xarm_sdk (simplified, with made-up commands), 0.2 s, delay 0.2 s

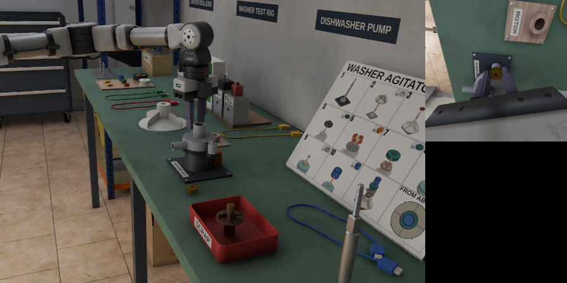R 855 -42 107, 1 1 -100, 85 53 1, 26. Camera 719 -1073 448, 16 92 -35, 99 -16 4
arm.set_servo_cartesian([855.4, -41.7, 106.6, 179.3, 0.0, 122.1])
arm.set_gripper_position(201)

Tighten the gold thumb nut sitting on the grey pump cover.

arm.set_servo_cartesian([855.4, -41.6, 106.6, 179.5, -0.2, 105.3])
arm.set_gripper_position(0)
